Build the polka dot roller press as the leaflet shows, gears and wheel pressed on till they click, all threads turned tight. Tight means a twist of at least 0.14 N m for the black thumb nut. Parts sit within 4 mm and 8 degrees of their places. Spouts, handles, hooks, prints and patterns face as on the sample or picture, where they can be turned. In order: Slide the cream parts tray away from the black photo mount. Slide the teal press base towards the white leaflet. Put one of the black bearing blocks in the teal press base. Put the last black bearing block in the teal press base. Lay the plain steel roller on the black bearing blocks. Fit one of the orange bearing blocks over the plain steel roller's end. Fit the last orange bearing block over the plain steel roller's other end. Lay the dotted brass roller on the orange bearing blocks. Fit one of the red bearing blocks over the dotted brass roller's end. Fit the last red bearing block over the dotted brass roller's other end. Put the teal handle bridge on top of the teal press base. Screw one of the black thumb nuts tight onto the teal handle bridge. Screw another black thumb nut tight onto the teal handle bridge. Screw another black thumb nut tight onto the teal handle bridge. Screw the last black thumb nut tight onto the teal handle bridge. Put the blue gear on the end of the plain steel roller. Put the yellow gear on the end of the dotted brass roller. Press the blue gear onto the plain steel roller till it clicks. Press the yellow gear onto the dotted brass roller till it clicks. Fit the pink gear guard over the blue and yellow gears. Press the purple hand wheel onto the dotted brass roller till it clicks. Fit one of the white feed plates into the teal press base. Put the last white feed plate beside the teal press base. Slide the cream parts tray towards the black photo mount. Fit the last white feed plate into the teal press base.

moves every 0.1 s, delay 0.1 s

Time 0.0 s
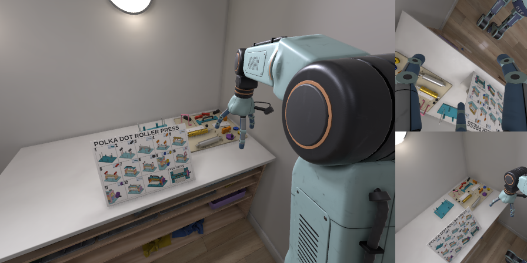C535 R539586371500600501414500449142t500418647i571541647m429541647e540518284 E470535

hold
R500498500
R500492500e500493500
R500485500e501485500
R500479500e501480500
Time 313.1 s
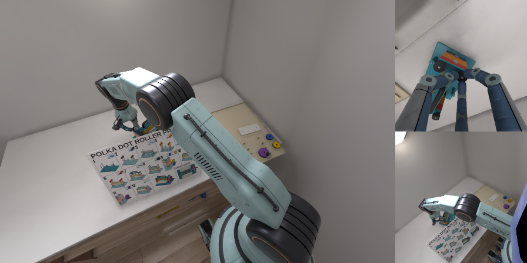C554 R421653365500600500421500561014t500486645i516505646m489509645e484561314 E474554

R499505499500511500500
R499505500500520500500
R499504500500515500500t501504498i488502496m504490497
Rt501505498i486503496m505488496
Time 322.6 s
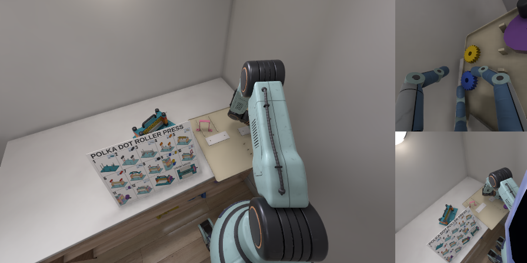C554 R603676370583550476452587514046t500465647i527514648m475513648e547568345 E474554

Rm502498501
Ri497498500m502498500
Rm503498500
Ri497498500m503498500
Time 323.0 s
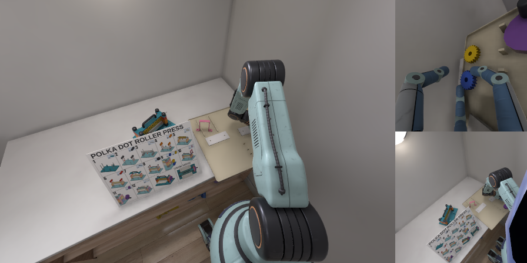C554 R603676370583550476453587514044t500465647i526513648m475511649e547568345 E474554

R500499500
R500497500i497498500
R500495500m503498500
R500493499
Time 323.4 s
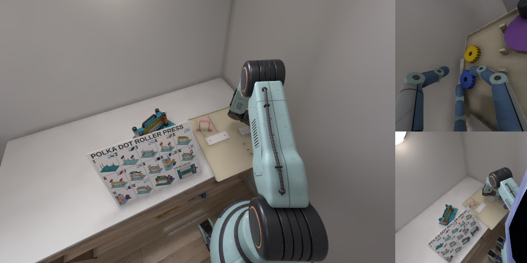C554 R603675370583550476452587514043t500465647i526512649m476510649e547567344 E474554

R500493499
R500494500
hold
hold
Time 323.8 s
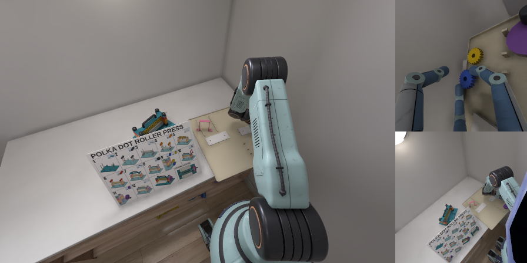C554 R603672370583550476452587514043t500465647i526511649m476509650e547565344 E474554

hold
hold
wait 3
R500497501500500501500
R498492501499499502500
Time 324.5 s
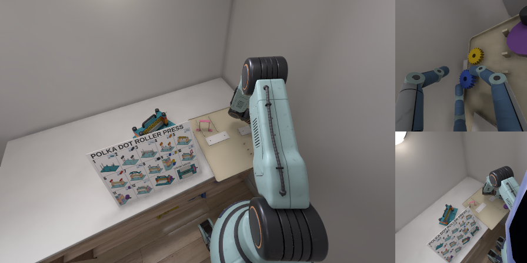C554 R603672370583550476452587514043t500465647i526511649m476509650e547565343 E474554

R490486503496498507500
R480482507494496512500
R468480511492494518500
R458481515490493521500
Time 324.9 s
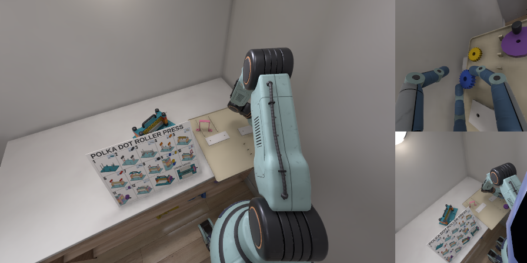C554 R595665373575562476437578504043t500465647i526511649m476509650e545555339 E474554

R449486518490492523500
R445491520491491523500
R443494520492491522500
R441496520493491522500
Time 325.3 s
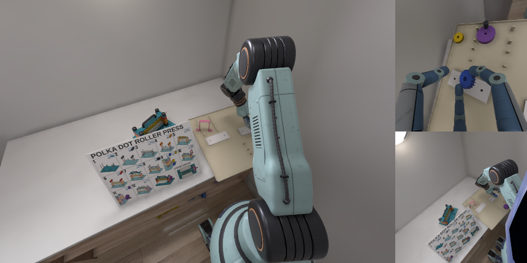C554 R567660382552582475415549482043t500465647i526511649m476509650e539549335 E474554

R441499520494490522500
R441501520495490521500
R441502519496490520500
R441502519497489520500
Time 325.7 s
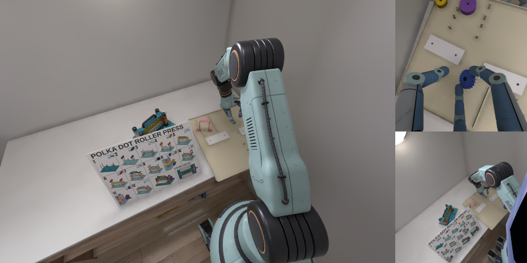C554 R544661390533591475408524468043t500465647i526511649m476509650e534552336 E474554

R441503518497489521500
R441504518498489521500
R441505518499489520500
R440506517500489520500
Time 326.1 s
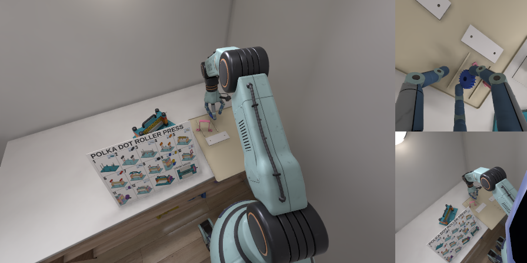C554 R517662398509596475413496451043t500465647i526511649m476509650e528559339 E474554

R441507516501489520500
R441507516501489521500
R440508514502489521500
R440510512504488522500
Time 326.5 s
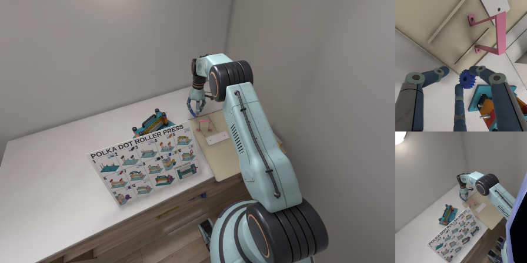C554 R491665404484596476427472437043t500465647i526511649m476509650e523571342 E474554

R441512510505488523500
R443513506505489523500
R451513501506490521500
R460513498506491518500
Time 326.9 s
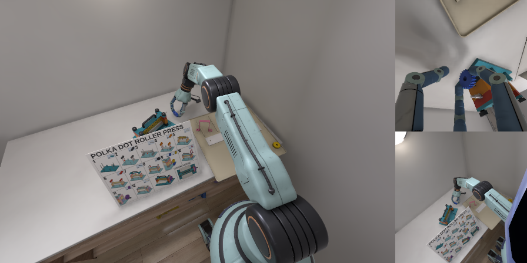C554 R466669406459588478451458423043t500465647i526511649m476509650e518583344 E474554

R474510496504494512500
R486507496502497507500
R494503498501499504500
hold
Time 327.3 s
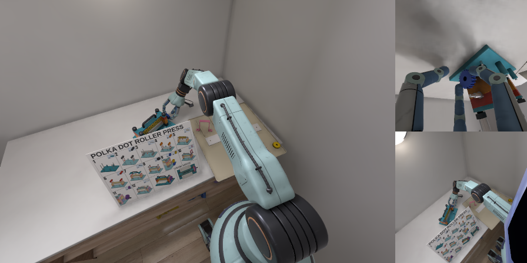C554 R458672405449583478462456419043t500465647i526511649m476509650e517585344 E474554

R500501500
hold
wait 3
R500501499
R500501498499499501500
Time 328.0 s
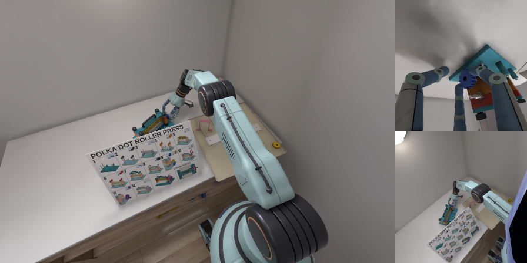C554 R458672405449583478462456419043t500465647i526511649m476509650e517585344 E474554

R499501498498499502500
R498502498
R498501498
R498500497
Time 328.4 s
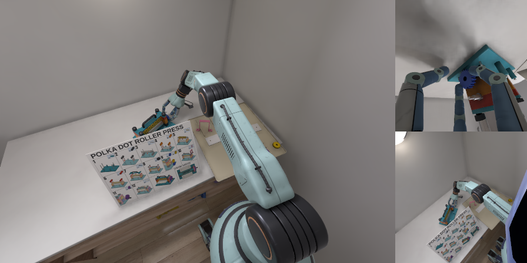C554 R457673404448582476463453419043t500465647i526511649m476509650e517587344 E474554

R497500496
R496500495
R496500494
R496500494
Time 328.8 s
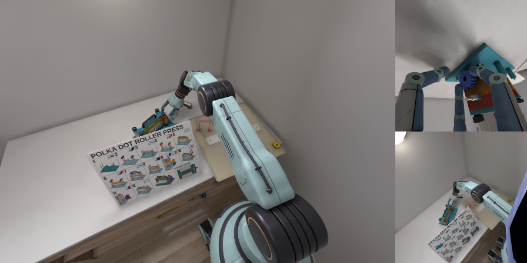C554 R456673402448582476463454419043t500465647i526511649m476508650e516584343 E474554

R497500496
R498500497
hold
hold
